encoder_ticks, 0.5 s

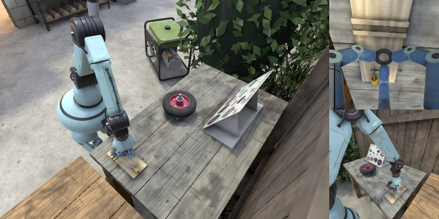R joints 38 19 122 10 32 -88, 300 -248 890, 1 -1 -100, 74 67 0, 24, tips 0 -23 133, 19 11 132, -14 8 132. Torso joints 250. Base. Camera 626 -674 1769, -20 64 -74, 95 32 2
2477,2259,3439,2165,2411,1047,24,0,-23,133,19,11,132,-14,8,132,250,0,0,2048

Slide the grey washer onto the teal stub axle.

2352,2124,3425,2112,2549,1225,10,0,-19,131,14,8,130,-11,7,130,250,0,0,2048
